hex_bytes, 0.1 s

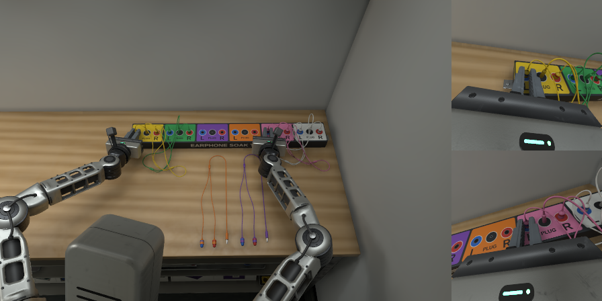R 160 920 719, 9 35 93, 100 0 -9, 11. L -321 921 712, 15 35 93, 99 0 -15, 11. Base. Camera 977, 1 82 57, 100 -1 0

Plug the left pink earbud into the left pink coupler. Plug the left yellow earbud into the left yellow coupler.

7FC800802800800800FF8800800800800800800FFF800800800
